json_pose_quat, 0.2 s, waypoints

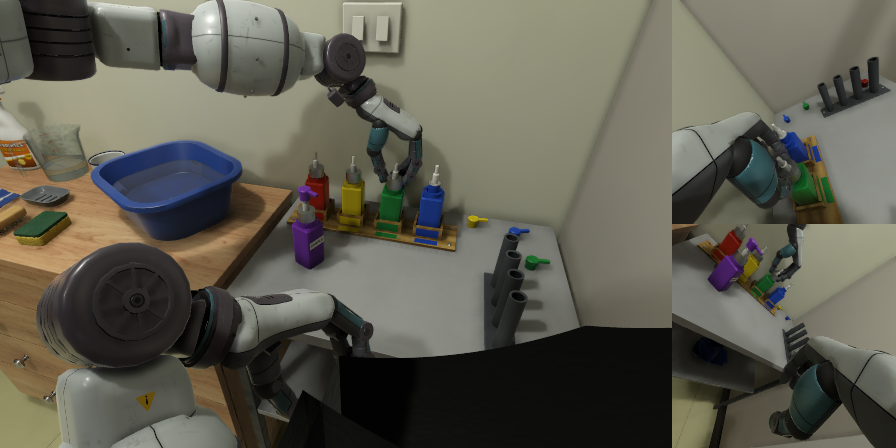R 378 -19 911, 0 -39 -92, 95 -29 12, 50, tips 22 23 154, 30 93 155, 6 93 154. L 858 67 938, 0 -1 -100, -39 92 -1, 12, tips 20 -39 152, 31 -83 155, 6 -60 152. Base. Camera 163 -145 1306, 74 37 -57, 44 -90 -2
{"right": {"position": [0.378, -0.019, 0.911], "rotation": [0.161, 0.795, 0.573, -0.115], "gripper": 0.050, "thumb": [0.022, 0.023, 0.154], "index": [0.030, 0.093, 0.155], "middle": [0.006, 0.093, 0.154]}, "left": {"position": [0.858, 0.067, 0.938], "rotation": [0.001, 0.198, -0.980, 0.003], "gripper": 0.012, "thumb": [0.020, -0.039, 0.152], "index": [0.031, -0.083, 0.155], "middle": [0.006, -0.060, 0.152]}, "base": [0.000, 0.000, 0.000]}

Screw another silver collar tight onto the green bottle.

{"right": {"position": [0.377, -0.019, 0.911], "index": [0.030, 0.092, 0.155], "middle": [0.006, 0.094, 0.154]}, "left": {"position": [0.857, 0.066, 0.938], "gripper": 0.016, "thumb": [0.020, -0.037, 0.152], "index": [0.031, -0.085, 0.155], "middle": [0.006, -0.062, 0.152]}}
